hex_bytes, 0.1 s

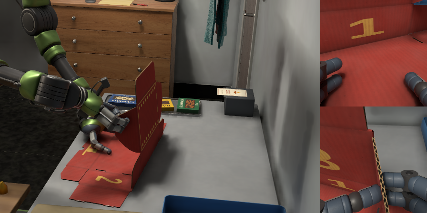R -75 537 1165, 84 53 7, 10 -2 -99, 0, tips 0 2 124, 12 15 131, -12 16 130. L -113 688 1328, 76 28 -58, -63 10 -77, 78, tips 0 48 146, 12 -47 147, -12 -47 147. Camera 1486, 1 38 92, 100 -3 0

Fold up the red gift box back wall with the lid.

7187A87857E487E792FFF8007F480D8008008008007F57F380080080080080080047C800800800800800800800800800
